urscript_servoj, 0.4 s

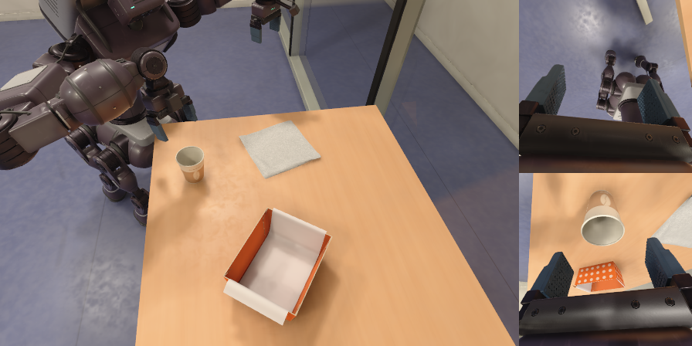R joints 121 83 -56 131 -93 96 -101, 648 -194 175, 32 -2 -95, 4 100 -1, 94. L joints 132 104 -65 130 114 -98 59, 580 300 216, 0 0 -100, 0 -100 0, 94. Torso joints 48. Camera 1240 -607 779, -39 52 -76, 80 60 0
servoj([2.1068, 1.4445, -0.9705, 2.2898, -1.6168, 1.6739, -1.7660]) # right
rq_move(0) # right
servoj([2.3027, 1.8174, -1.1327, 2.2669, 1.9847, -1.7144, 1.0308]) # left
rq_move(0) # left
set_torso([0.048])

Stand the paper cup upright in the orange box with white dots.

servoj([1.9913, 1.4458, -1.0181, 2.2868, -1.9212, 1.5438, -1.7710]) # right
servoj([2.3030, 1.8185, -1.1323, 2.2677, 1.9855, -1.7146, 1.0306]) # left
